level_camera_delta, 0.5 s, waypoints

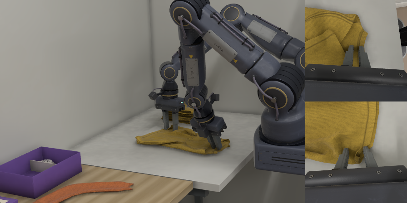R 42 566 1908, 0 100 1, -74 -1 67, 34. L 190 565 1663, 31 89 35, 74 0 -67, 12. Base. Camera 1362, -1 23 97, 100 5 0

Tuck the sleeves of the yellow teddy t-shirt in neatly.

R493501509499500499500 L500502500500500500499 B500500500
